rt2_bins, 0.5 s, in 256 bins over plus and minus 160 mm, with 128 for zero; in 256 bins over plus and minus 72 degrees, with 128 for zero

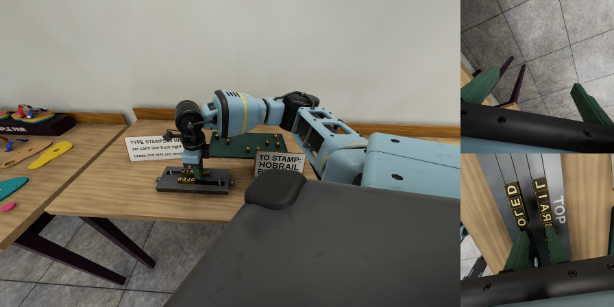R 472 -285 57, 1 1 -100, 57 -82 0, 27. L 419 286 312, 0 0 -100, 0 100 0, 110. Base. Head -52 41. Camera 166 -66 458, 46 -59 -66, -79 -61 0

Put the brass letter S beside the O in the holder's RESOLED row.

0 116 34 137 127 128 126 192 128 128 128 128 128 128 0 128 128 128 128 128
